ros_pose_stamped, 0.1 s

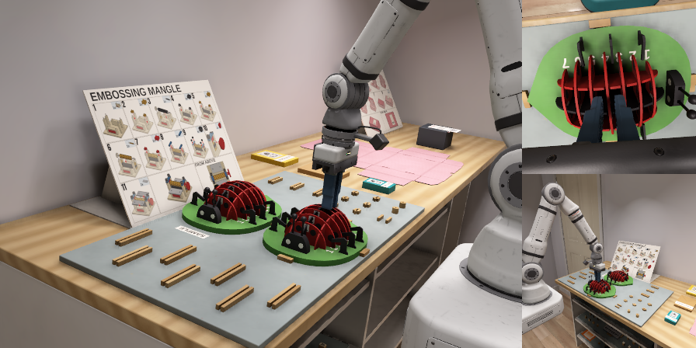R 429 -101 101, 0 1 -100, 0 100 1, 13. Base. Camera -6 884 459, 50 -82 -28, -83 -54 10
pose: {position: {x: 0.4294, y: -0.1006, z: 0.1009}, orientation: {x: 0.000, y: -1.000, z: -0.006, w: 0.000}}
gripper: {position: 0.0128}
base: {forward: 0.0000, left: 0.0000, turn_left: 0.000}

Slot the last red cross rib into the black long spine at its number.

pose: {position: {x: 0.4255, y: -0.1013, z: 0.1507}, orientation: {x: 0.000, y: -1.000, z: -0.006, w: 0.000}}
base: {forward: -0.0001, left: 0.0000, turn_left: 0.000}
